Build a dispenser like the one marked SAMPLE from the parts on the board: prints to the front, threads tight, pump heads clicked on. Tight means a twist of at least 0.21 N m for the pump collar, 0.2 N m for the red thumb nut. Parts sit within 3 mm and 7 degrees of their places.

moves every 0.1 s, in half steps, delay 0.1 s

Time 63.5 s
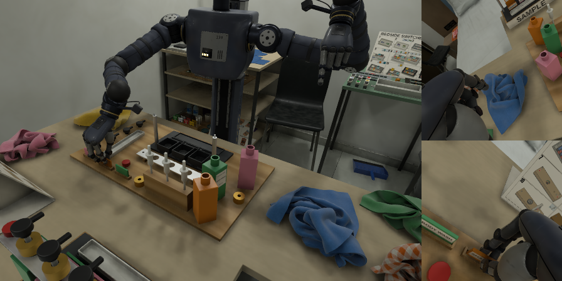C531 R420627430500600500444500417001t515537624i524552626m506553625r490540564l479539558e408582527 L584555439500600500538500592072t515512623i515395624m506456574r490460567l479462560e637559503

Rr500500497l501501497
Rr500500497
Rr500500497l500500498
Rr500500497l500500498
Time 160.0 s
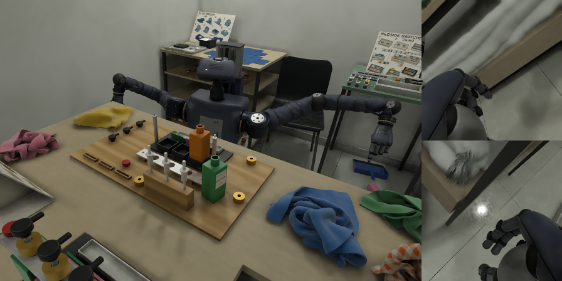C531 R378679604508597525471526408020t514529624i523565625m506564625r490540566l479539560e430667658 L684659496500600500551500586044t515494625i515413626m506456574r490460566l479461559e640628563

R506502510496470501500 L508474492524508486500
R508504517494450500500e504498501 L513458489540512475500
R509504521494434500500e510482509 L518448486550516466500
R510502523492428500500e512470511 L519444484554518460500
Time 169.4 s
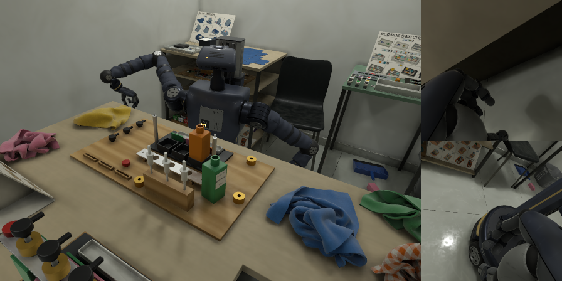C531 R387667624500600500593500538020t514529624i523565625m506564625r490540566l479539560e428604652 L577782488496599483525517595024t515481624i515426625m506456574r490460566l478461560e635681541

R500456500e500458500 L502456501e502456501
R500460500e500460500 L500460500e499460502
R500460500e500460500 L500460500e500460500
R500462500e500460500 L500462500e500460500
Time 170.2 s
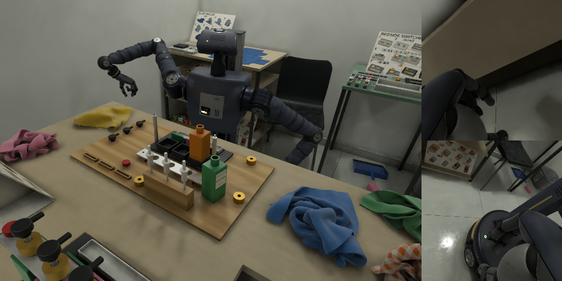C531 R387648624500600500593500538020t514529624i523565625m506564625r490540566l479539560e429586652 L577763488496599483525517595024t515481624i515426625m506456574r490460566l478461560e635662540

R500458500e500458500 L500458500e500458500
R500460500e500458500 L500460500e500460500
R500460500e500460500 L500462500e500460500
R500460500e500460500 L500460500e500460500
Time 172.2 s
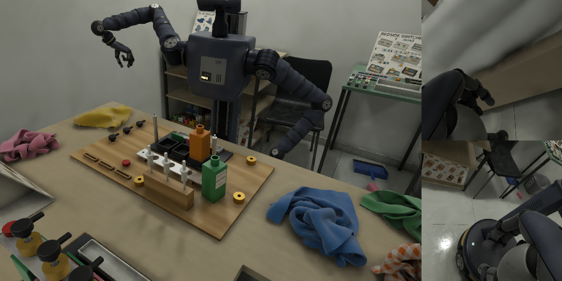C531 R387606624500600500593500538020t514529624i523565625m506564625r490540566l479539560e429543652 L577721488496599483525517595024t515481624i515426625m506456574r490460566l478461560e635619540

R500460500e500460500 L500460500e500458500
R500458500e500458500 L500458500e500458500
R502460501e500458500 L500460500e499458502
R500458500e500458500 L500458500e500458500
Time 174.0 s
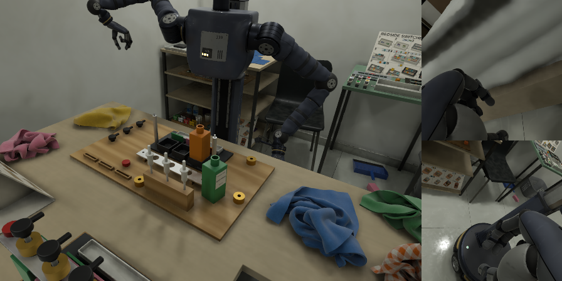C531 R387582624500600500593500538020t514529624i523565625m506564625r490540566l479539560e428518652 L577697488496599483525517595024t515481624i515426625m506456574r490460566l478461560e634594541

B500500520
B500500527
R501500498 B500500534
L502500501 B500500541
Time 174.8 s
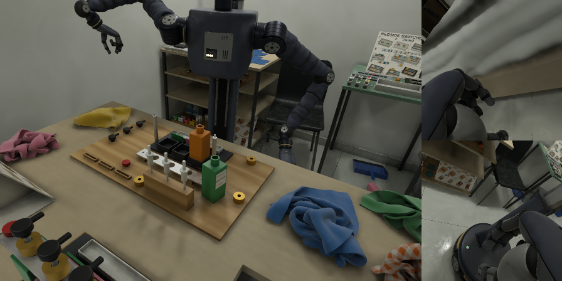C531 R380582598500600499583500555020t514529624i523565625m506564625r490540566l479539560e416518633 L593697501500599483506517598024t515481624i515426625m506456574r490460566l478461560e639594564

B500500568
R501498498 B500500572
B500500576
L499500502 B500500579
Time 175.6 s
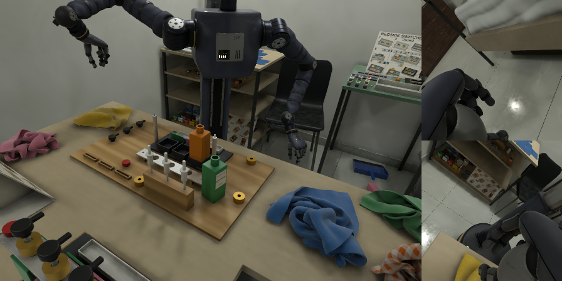C531 R385582537500600500552500585020t514529624i523565625m506564625r490540566l479539560e402518584 L619697540507599484464517592024t515481624i515426625m506456574r490460566l478461560e634594616

B500500587
B500500586
B500500585
B500500584
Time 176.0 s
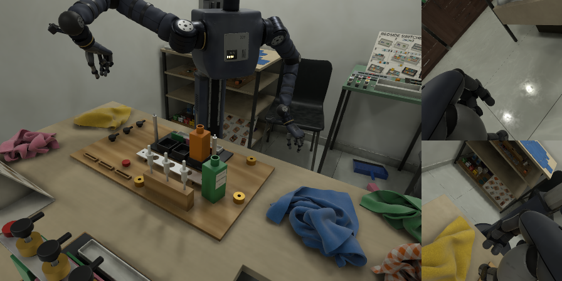C531 R400582505500600500528500596020t514529624i523565625m506564625r490540566l479539560e404518554 L625697566511599487442517579024t515481624i515426625m506456574r490460566l478461560e620594644

B500500582
B500500579
B500500575
B500500571
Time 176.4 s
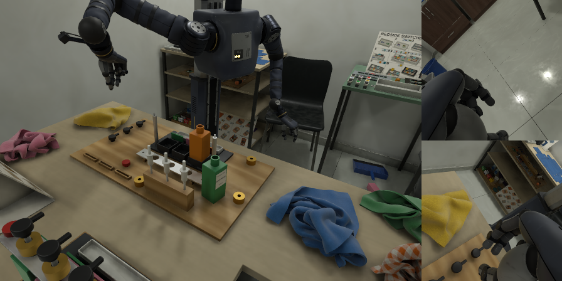C531 R418582481500600500507500600020t514529624i523565625m506564625r490540566l479539560e413518527 L625697589513599489426517565024t515481624i515426625m506456574r490460566l478461560e601594667

B500500567
B500500563
R499500502 B500500557
B500500551
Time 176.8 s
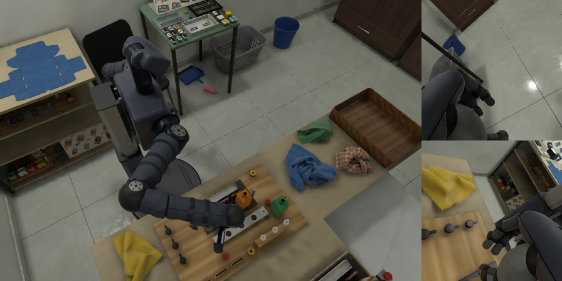C557 R497760324500600500404500529020t514529624i523565625m506564625r490540566l479539560e447695329 L436875550513599510420517442024t515481624i515426625m506456574r490460566l478461560e359772546

B500500545
B500500540
R500500498 L502498502 B500500533
B500500526
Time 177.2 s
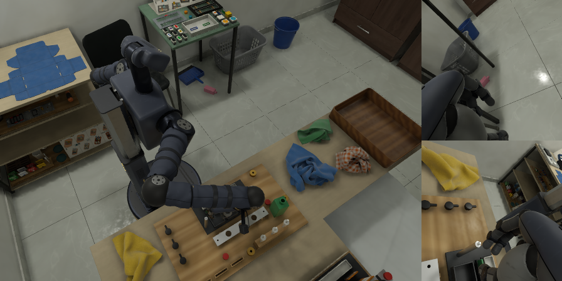C557 R511760334500600500401500517020t514529624i523565625m506564625r490540566l479539560e463695333 L423875551512599512428517433024t515481624i515426625m506456574r490460566l478461560e345772536

B500500519
B500500512
R498500498
B503500500
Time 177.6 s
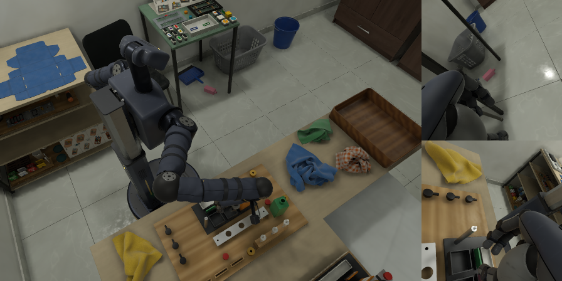C557 R519760341500600500400500510020t514529624i523565625m506564625r490540566l479539560e469695336 L416875551511599513433517428024t515481624i515426625m506456574r490460566l478461560e340772531

B508500499
B514500500
L502502502 B521500500
B527500500
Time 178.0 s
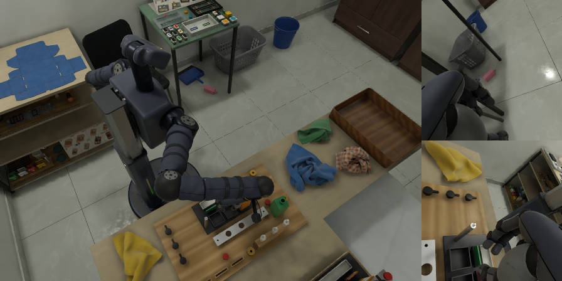C557 R521760343500600501400500509020t514529624i523565625m506564625r490540566l479539560e472695338 L417874552511599513433517427024t515481624i515426625m506456574r490460566l478461560e342772533

B532500499
B537500500
B542500500
B547500500
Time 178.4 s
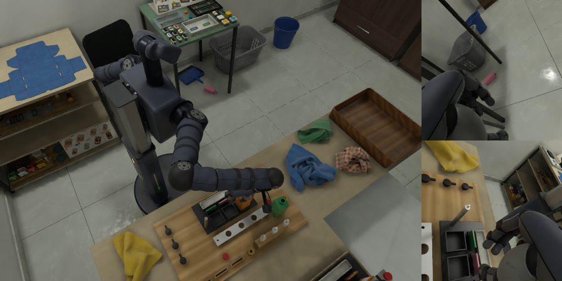C557 R531760351500600500400500509020t514529624i523565625m506564625r490540566l479539560e482695346 L428875561511599513433517427024t515481624i515426625m506456574r490460566l478461560e352772541

B552500499
B556500500
B560500500
B564500500
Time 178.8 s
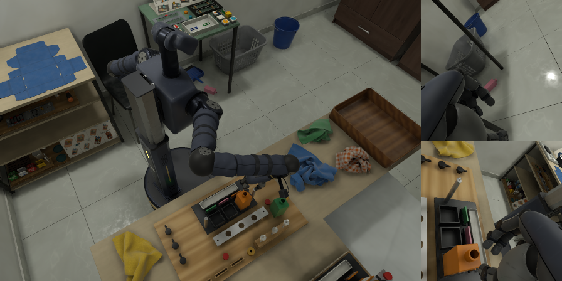C557 R545760363500600500400500509020t514529624i523565625m506564625r490540566l479539560e498695360 L442875573511599513433517428024t515481624i515426625m506456574r490460566l478461560e369772555

B567500499
B569500500
B571500500
B573500500
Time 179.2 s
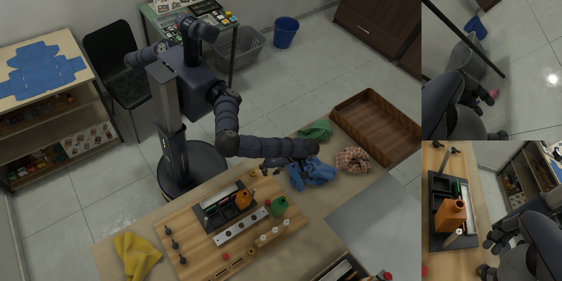C557 R570760383500600500400500509020t514529624i523565625m506564625r490540566l479539560e520695378 L467875593511599513433517428024t515481624i515426625m506456574r490460566l478461560e391772573

B575500499
B576500499
B575500500
B575500500
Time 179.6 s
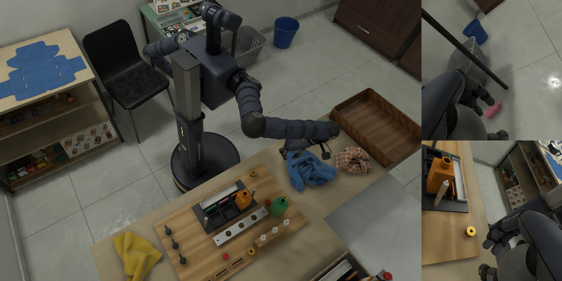C557 R594760403500600500400500510020t514529624i523565625m506564625r490540566l479539560e544695398 L491875613511599513433517428024t515481624i515426625m506456574r490460566l478461560e416772593

B574500500
B573500499
B572500500
B570500500
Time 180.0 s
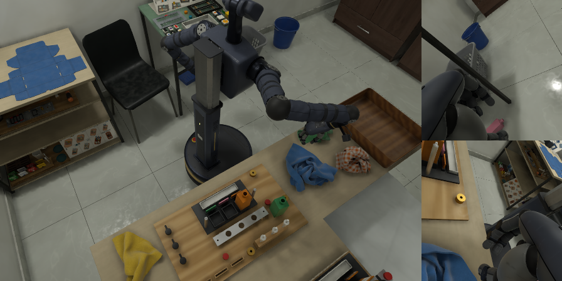C557 R619760423500600500400500510020t514529624i523565625m506564625r490540566l479539560e569695418 L516875633511599513433517428024t515481624i515426625m506456574r490460566l478461560e440772613

B567500500
B563500499
L500500498500500498500 B560500499
B556500500
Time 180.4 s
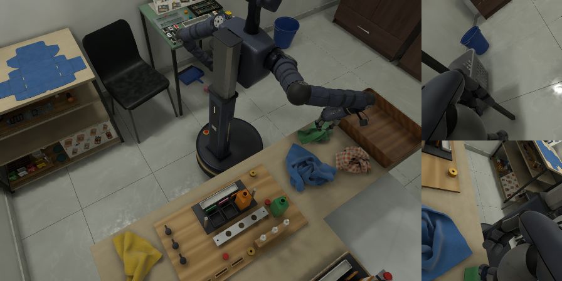C557 R638760439500600500400500510020t514529624i523565625m506564625r490540566l479539560e591695436 L536875649511599513433517428024t515481624i515426625m506456574r490460566l478461560e462772632

B552500500
B548500500
B543500500
B538500500
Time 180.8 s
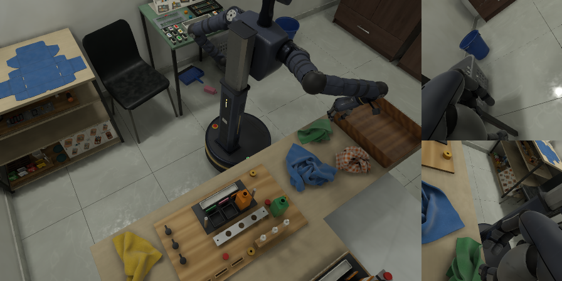C557 R658760455500600500400500510020t514529624i523565625m506564625r490540566l479539560e609695450 L556875665512599513433517428024t515481624i515426625m506456574r490460566l478461560e480772646

B532500500
B526500500
B520500500
B515500500
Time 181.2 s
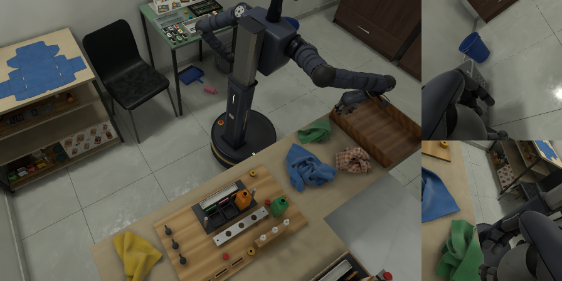C557 R669760464500600500400500510020t514529624i523565625m506564625r490540566l479539560e620695459 L567875674512599512433517428024t515481624i515426625m506456574r490460566l478461560e491772655

B509500500
B504500501
B504500508
B509500519
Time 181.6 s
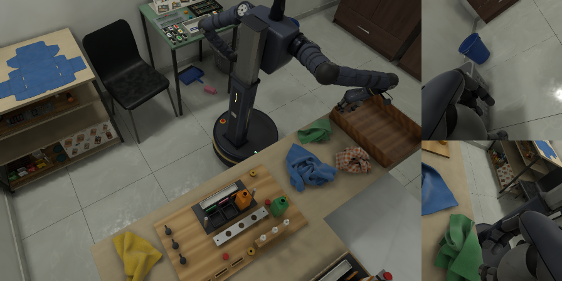C557 R673760467500600500400500510020t514529624i523565625m506564625r490540566l479539560e623695462 L570875677512599512433517428024t515481624i515426625m506456574r490460566l478461560e494772657

R503500504 L500500502 B516500532
B522501543
L500500502 B528501554
R503498504 L498500500 B532501562
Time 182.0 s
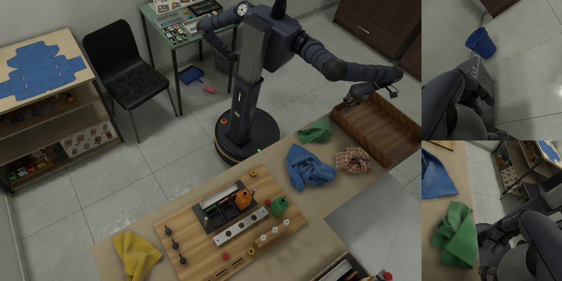C557 R686760479500600501400500501020t514529624i523565625m506564625r490540566l479539560e637695470 L566875680511598514439517422024t515481624i515426625m506456574r490460566l478461560e492772654

B535502569
B538502576
B540503578
B541503579
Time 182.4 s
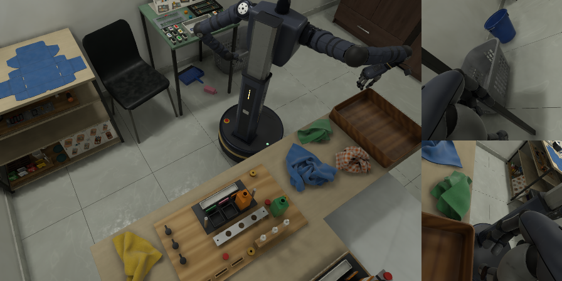C557 R712760513500600501402500482020t514529624i523565625m506564625r490540566l479539560e666695494 L554874685508598516456517412024t515481624i515426625m506456574r490460566l478461560e487772646

B541503579
R498500500 B539503575
B537502571
B534502564
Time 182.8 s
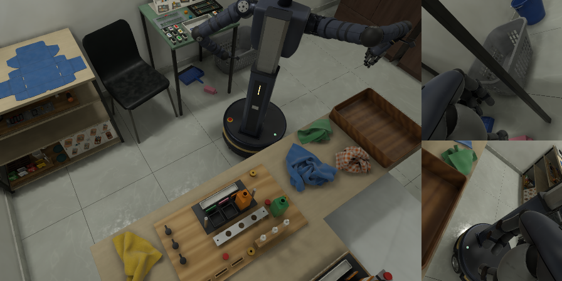C557 R734760558500600500409500459020t514529624i523565625m506564625r490540566l479539560e693695529 L541875689504599517478517404024t515481624i515426625m506456574r490460566l478461560e484772635

B530502557
B524501549
R499498496 B519501536
B513501524
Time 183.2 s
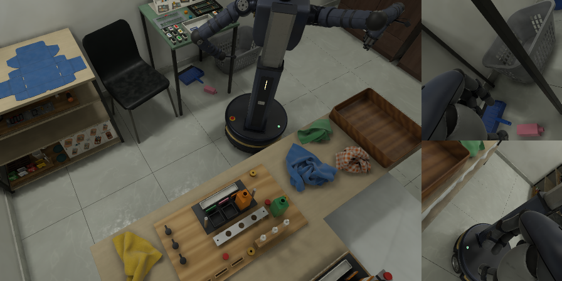C557 R743760594500600500417500444020t514529624i523565625m506564625r490540566l479539560e708695558 L530875690501599517494517402024t515481624i515426625m506456574r490460566l478461560e484772627

R499500494 B507500513
R499500494 L502500500
hold
hold
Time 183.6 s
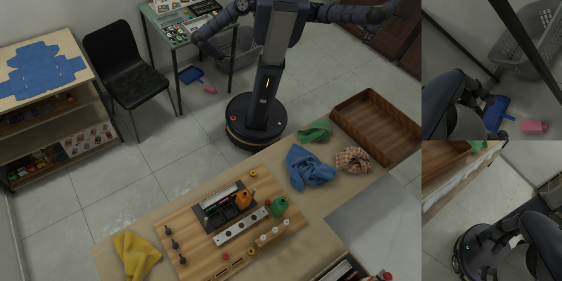C557 R744760604500600500420500440020t514529624i523565625m506564625r490540566l479539560e711695567 L527875690500599517499517401024t515481624i515426625m506456574r490460566l478461560e484772624

hold
hold
hold
R500504500 L500504500
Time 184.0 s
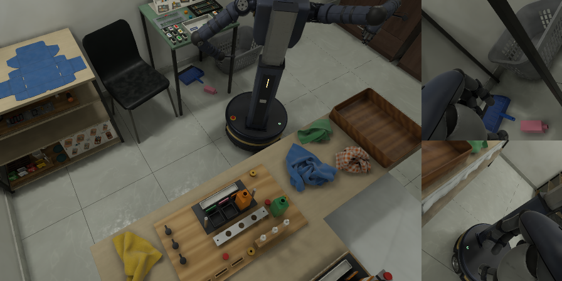C557 R744760604500600500420500440020t514529624i523565625m506564625r490540566l479539560e711695566 L527875690500599517499517402024t515481624i515426625m506456574r490460566l478461560e484772625

R500510500e500510500 L500510500e500510500
R500516500e500518500 L500516500e498518500
R500522500e498526500 L500522500e498524500
R500528500e500530500 L500530500e500530500
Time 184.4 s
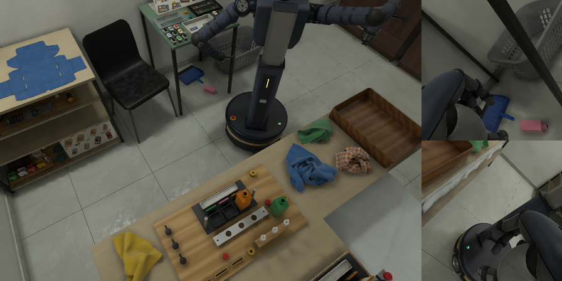C557 R744761603500600501420500440020t514529624i523565625m506564625r490540566l479539560e711697566 L527876690500598517499517402024t515481624i515426625m506456574r490460566l478461560e484774624

R500536500e500536500 L500536500e500536500
R500542500e500542500 L500542500e500540500
R500548500e500544500 L500546500e502546500
R500552500e502546500 L500552500e506550499
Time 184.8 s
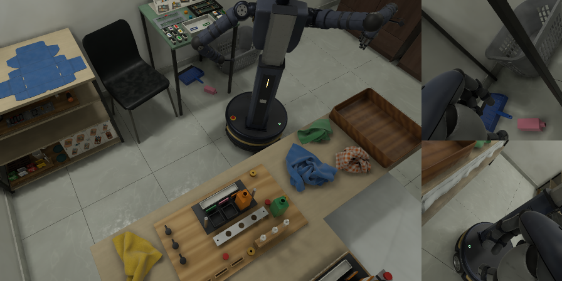C557 R744769603500600500420500440020t514529624i523565625m506564625r490540566l479539560e711705566 L527884690500598517499517402024t515481624i515426625m506456574r490460566l478461560e484781624

R500550500e502544500 L500550500e504548499
R500546500e500544500 L500546500e502544500
R500542500e500542500 L500542500e500542500
R500540500e500542500 L500540500e500540500
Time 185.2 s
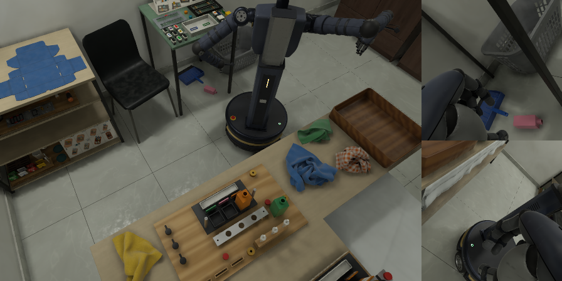C557 R744780603500600500420500440020t514529624i523565625m506564625r490540566l479539560e711714566 L527895690500598517499517402024t515481624i515426625m506456574r490460566l478461560e485792624

R500540500e500540500 L500540500e500540500
R500538500e500540500 L500538500e500540500
R500540500e500540500 L500540500e500540500
R500540500e500540500 L500540500e500540500
